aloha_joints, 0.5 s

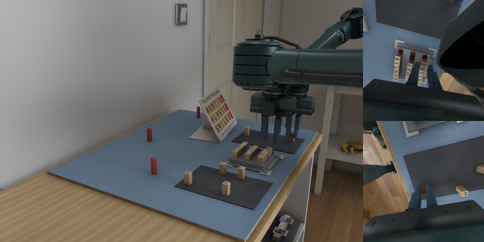R joints 101 45 -119 118 -93 68 160, 387 -184 843, 0 0 -100, 100 1 0, 13. L joints 89 10 -97 94 88 -82 -5, 411 -29 875, 1 0 -100, -100 -1 -1, 21. Torso joints 356. Base. Camera 152 860 1222, 50 -81 -31, -85 -52 -1
[1.554, 0.181, -1.701, 1.644, 1.538, -1.438, -0.093, 0.19, 1.768, 0.794, -2.081, 2.054, -1.618, 1.184, 2.795, 0.12, 0.356, 0.000, 0.000, 0.000]

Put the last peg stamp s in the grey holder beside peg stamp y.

[1.660, 0.522, -1.624, 1.891, 1.635, -1.537, -0.193, 0.45, 1.779, 0.678, -2.051, 1.989, -1.560, 1.191, 2.130, 0.00, 0.355, 0.000, 0.000, 0.000]
